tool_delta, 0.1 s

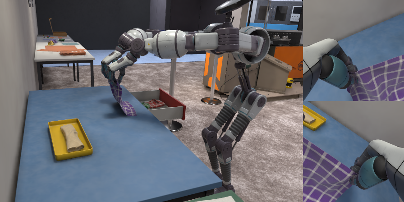R -248 406 1606, 0 100 -1, -93 0 -37, 0, tips 18 51 153, 31 61 154, 5 62 155. L -185 394 1426, -8 97 22, 93 0 36, 0, tips 20 -49 154, 31 -62 155, 7 -61 154. Base. Camera 1433, 1 33 94, 100 -4 0

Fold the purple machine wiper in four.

R500517504499500500500t507532485i497479490m502488493 L499483504501500500500t506466485i497523490m500509496 B500500500
